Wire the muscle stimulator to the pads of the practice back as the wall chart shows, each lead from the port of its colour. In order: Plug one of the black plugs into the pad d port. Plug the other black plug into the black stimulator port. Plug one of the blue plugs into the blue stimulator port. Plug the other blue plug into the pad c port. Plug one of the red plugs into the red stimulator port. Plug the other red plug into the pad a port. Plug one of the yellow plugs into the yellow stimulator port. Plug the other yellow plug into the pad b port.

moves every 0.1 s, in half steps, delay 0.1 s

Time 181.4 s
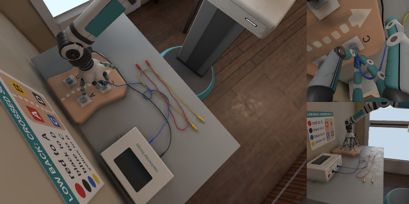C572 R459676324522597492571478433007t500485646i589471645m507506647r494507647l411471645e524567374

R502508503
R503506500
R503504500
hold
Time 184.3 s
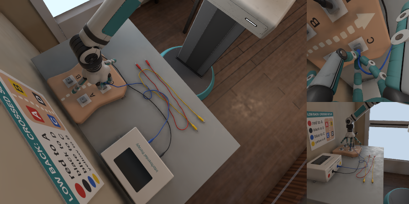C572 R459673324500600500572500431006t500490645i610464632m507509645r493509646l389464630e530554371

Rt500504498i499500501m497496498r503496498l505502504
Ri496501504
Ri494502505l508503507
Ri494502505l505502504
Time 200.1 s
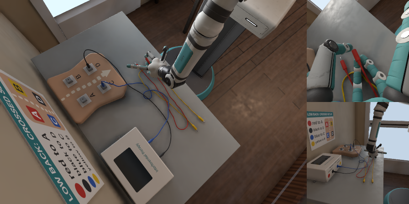C572 R512695366457562566534579448019t500467647i613463629m507507648r494506647l387463629e553558346

hold
hold
R500498503t500511500
Rt500513501
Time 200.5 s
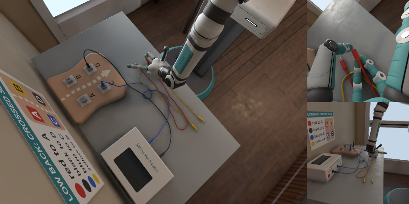C572 R512695366457561566533579448019t500467647i613463629m507507648r494506647l387463629e553558346

Rt500514500
Rt500509500
Rt500506499
Rt500507498
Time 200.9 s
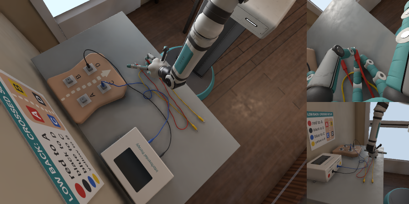C572 R512695366457561566533579448009t500481648i613463629m507507648r494507647l387463629e553558346

Rt500508497
Rt500508496
Rm496497497
Rt500503497m494495496
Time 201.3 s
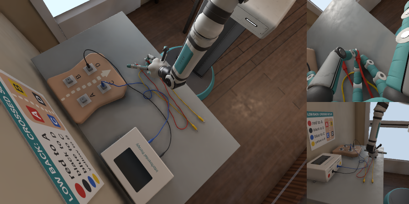C572 R512695366457561566533579448008t500486646i613463629m507509648r493508648l387463629e553558346

Rt500500498m492493494r503497498
Rt500497499m491491493r505496497
Rt500496501m491490492r504497498
Rt500497502m493493495r503499499
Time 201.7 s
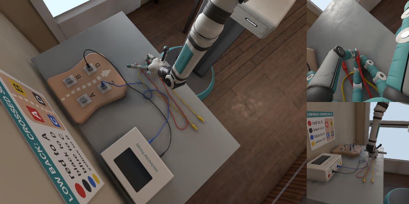C572 R512695366457561566533579448007t500485645i613463629m505508647r493507647l387463629e553558346

Rt500500502m498498498
Rt500504501m499500500
Rt500507499m500501500r503501499
Rt500509497
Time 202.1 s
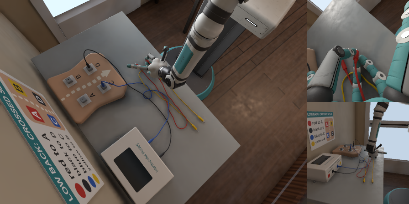C572 R512695366457561566533579448008t500482648i613463629m506506646r493506647l387463629e553558346

Rt500504498m498499499r504498498
R500498503t500506497i496501504m496495497r505495497l502501502
R500496503t500505497i494502505m495494496r505494496l505502505
R500492503i494502505m496495497r505494496l507502506
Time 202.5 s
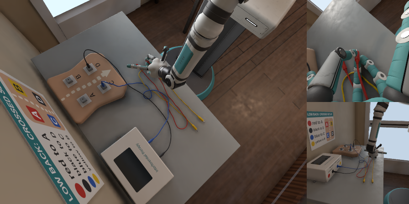C572 R512695366457561566533579448008t500485647i613463629m506508647r493508648l387463629e553558346

R500488503i494502505l506502505
R500480503i494502505l505502504
R500474503i494502505l505502504
R501472502i494502504l505502504
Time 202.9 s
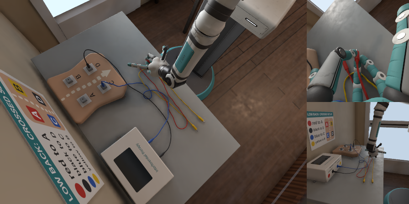C572 R512692366457561566533579448007t500485647i605466636m506507647r493507647l394466635e553555347

R501474502
R498484501
Ri497501502m495496497
hold
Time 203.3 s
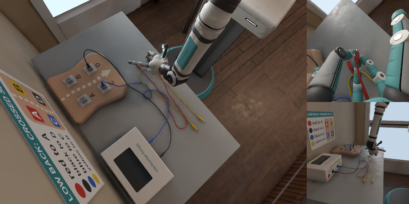C572 R512688366457561566533579448007t500485647i599468640m506507647r493507647l399467639e554551348

hold
R503486498
R505472489
R508462474500498500500
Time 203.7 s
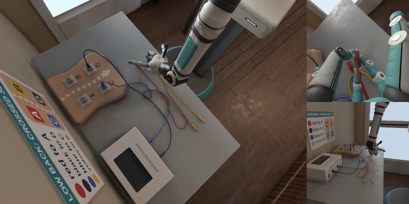C572 R512687366457561566533579448007t500485647i597468641m506507647r493507647l399467639e555550348

R514458458500494500500
R520452439500484503500
R528450426501474504500
R531448416502464506500
